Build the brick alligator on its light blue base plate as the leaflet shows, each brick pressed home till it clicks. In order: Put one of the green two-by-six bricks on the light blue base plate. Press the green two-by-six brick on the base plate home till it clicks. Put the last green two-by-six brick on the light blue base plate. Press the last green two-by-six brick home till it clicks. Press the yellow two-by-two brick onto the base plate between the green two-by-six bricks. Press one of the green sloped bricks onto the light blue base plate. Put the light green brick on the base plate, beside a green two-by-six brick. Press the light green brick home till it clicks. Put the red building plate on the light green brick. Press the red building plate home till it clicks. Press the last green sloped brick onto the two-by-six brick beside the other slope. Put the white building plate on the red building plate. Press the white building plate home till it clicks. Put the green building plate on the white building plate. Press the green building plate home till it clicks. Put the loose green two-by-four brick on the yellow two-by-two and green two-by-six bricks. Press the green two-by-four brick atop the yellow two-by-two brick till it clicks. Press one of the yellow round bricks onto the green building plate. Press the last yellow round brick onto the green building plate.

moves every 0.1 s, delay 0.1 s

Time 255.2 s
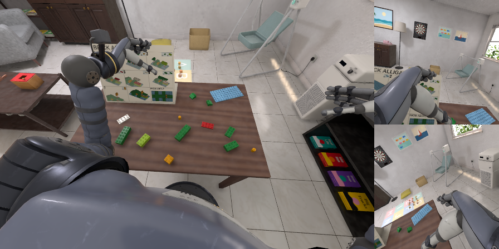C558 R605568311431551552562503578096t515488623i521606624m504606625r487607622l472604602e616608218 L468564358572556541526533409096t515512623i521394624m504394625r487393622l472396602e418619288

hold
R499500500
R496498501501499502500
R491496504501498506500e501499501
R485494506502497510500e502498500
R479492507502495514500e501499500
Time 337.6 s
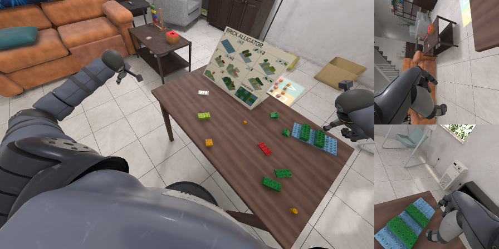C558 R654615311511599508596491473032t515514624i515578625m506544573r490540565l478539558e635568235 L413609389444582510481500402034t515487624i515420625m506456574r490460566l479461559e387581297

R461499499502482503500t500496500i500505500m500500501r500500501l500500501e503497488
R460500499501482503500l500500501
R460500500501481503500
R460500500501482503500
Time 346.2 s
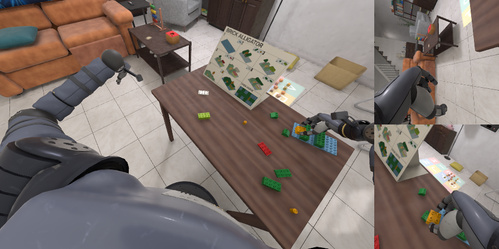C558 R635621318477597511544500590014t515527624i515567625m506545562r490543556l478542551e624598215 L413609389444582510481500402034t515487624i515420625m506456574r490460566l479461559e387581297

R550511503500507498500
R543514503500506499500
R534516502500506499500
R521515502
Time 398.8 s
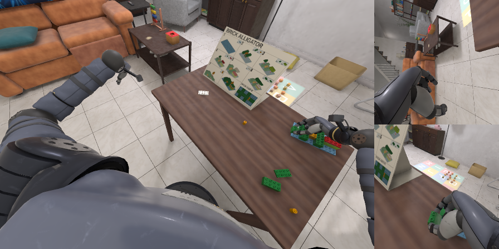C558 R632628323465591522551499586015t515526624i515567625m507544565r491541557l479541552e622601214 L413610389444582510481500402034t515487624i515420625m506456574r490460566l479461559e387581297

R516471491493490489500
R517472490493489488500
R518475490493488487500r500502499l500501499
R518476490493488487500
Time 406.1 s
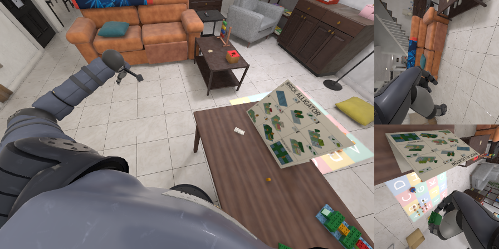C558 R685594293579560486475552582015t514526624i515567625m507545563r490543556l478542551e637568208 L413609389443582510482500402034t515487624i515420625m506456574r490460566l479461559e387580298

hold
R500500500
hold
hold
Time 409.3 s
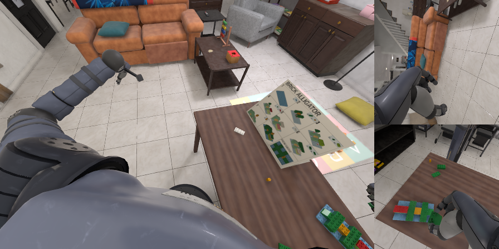C558 R673638242533589469408524470015t515525624i515567625m507545563r490543556l478542551e635575208 L413609389443582510482500402034t515487624i515420625m506456574r490460566l479461559e387580298

R496547483491490508500t502516496i503485496
R496544485491491507500t502519494i503482494
R497539487492492506500t502523493i503478492
R497533490494494505500t503526492i504475491
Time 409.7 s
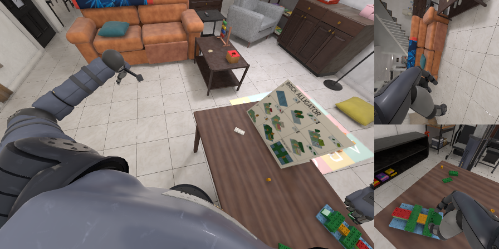C558 R671656236528588461411509456015t515526624i515567625m507545563r490543556l478542551e632583214 L413609389443582510482500402034t515487624i515420625m506456574r490460566l479461559e387580298

R498528493496495504500t503528490i505473489
R499521496498497502500t504531488i506470487
R499514498499498501500t503524492i503477491
R500507499t502520494i503481494
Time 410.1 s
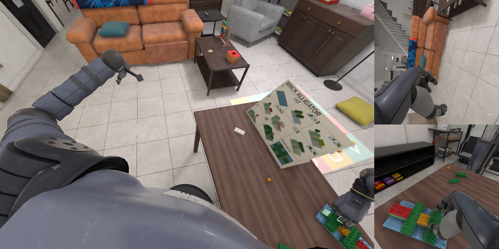C558 R670669232525587457414500449014t515526624i515566625m507545563r490543556l478542551e628591223 L413609389443582510482500402034t515487624i515420625m506456574r490460566l479461559e387580297

Rt501514497i502487497
R500500500
Ri502486496
hold
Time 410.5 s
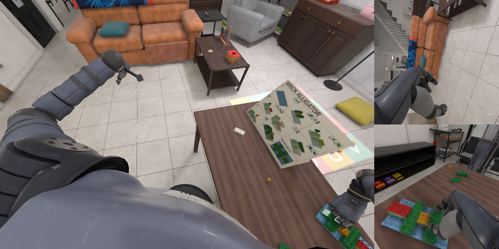C558 R670670232525587457414500448015t515526624i515567625m507545563r490543556l478542551e628592224 L413609389443582510482500402034t515487624i515420625m506456574r490460566l479461559e387580298

R500500499498499500500
R500500498497499500500
R499501499498499500500
R499502500
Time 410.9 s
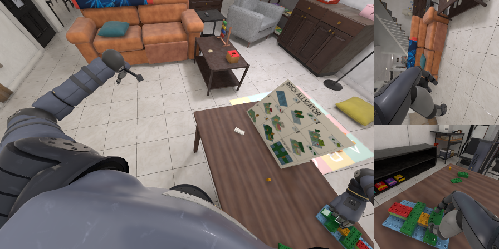C558 R670670231526586455415498447015t515526624i515567625m507545563r490543556l478542551e627592225 L413609389443582510482500402034t515487624i515420625m506456574r490460566l479461559e387580297

R500503500
R500503500
R499503499
R499502499
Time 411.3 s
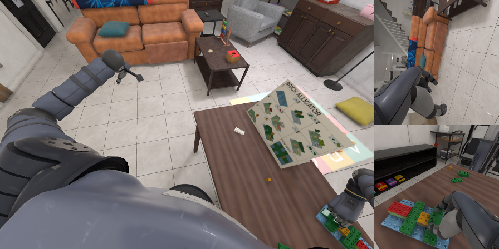C558 R670671231526585455415498447015t515525624i515567625m507545563r490543556l478542551e627593226 L413609389443582510482500402034t515487624i515420625m506456574r490460566l479461559e387580297

R500502500t501516496i503485496
R502503501t501520494i503482494
Rt501523493i503479493
Rt502525491i504475491
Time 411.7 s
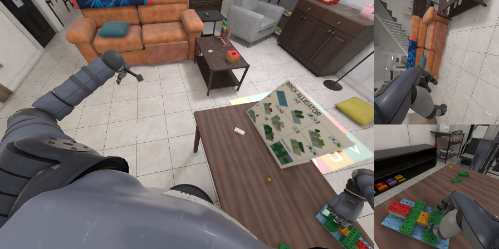C558 R670672231526585455415498447014t516526624i515567625m507545563r490543556l478542551e627593227 L413609389443582510482500402034t515487624i515420625m506456574r490460566l479461559e387580298

Rt502528490i505472489
Rt502530488i505469487
hold
hold
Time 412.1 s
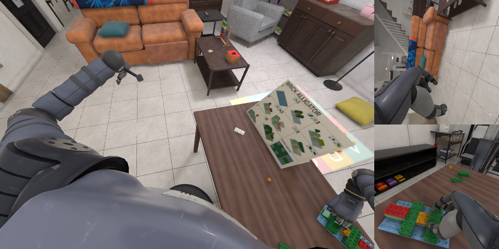C558 R670672231526585455415498447013t516527624i520567626m507545563r490543556l478542551e626593227 L413609389443582510482500402034t515487624i515420625m506456574r490460566l479461559e387580297

R499501500501500498500t503529489
R498500500501501495500
R498500500
R499501500
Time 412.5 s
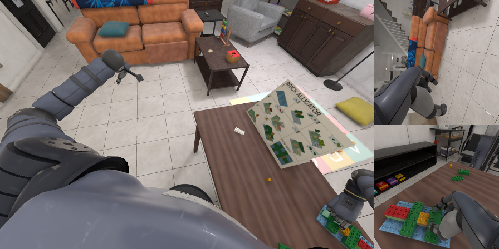C558 R670672231529585455415502448014t514527624i519567625m507545563r490543556l478542551e627593224 L413609389443582510482500402034t515487624i515420625m506456574r490460566l479461559e387580298

R500501499t504523493i500476491
Rt504518495i499481494
R500502499t505521494i501478493
R501503499t506525492i504475491
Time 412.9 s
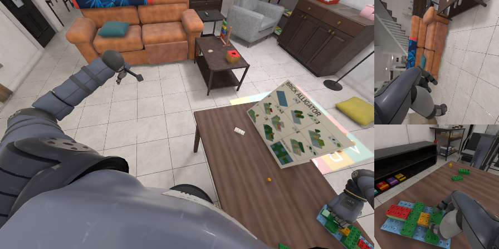C558 R670672231530585455415502448014t514526624i515567625m507545563r490543556l478542551e627593223 L413609389443582510482500402034t515487624i515420625m506456574r490460566l479461559e387580298

R501503499t506528490i505473489
Rt506531488i505470487
hold
hold
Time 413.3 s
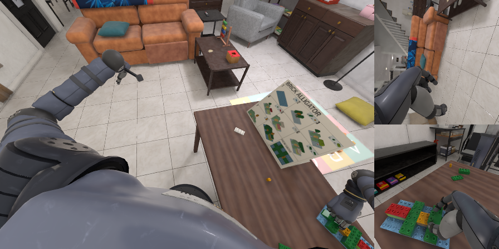C558 R670672231530585455415502448014t516527624i517566625m507545563r490543556l478542551e627593224 L413609389443582510482500402034t515487624i515420625m506456574r490460566l479461559e387580297

R500500500i504470488
R500498501
R500498501498500499500
R500499500496500499500t503523492i501476491
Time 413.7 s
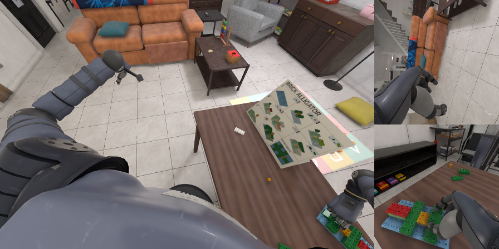C558 R670671231530584455415502448014t517527624i519567625m507545563r490543556l478542551e627592223 L413609389443582510482500402034t515487624i515420625m506456574r490460566l479461559e387580297

R499501500497500499500t502515496i498484495m500501499r500500499
R500502500t503513497i498486496
R500503499
Rt503516496i502485496m500500501
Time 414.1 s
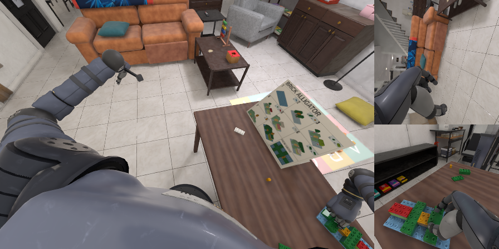C558 R670672231531582452415502448016t516525624i515567625m507546562r490543555l478542550e627593225 L413609389443582510482500402034t515487624i515420625m506456574r490460566l479461559e387580297

R500503500t503520495i503482495
R500503501t503523493i503480493r500500501
R500503501t503526491i504476491
Rt503529490i504473490
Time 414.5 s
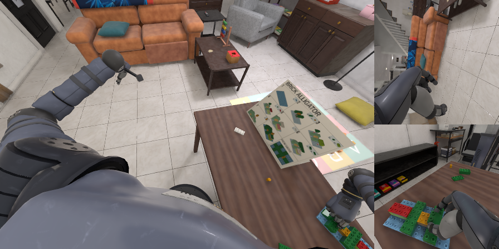C558 R670672231531582452415502448015t517526624i515566625m507546563r490543556l478542550e626594226 L413609389443582510482500402034t515487624i515420625m506456574r490460566l479461559e387580297

Rt503531488i505471488
hold
R500503501
R500506501499500500500
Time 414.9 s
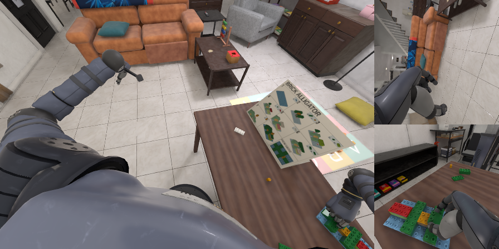C558 R670672231531582452415502448014t517526624i515566625m507546563r490543556l478542550e626594226 L413609389443582510482500402034t515487624i515420625m506456574r490460566l479461559e387580298

R500509501498500501500
R500511501498500501500
R500512501498499500500
R500511500t500530489
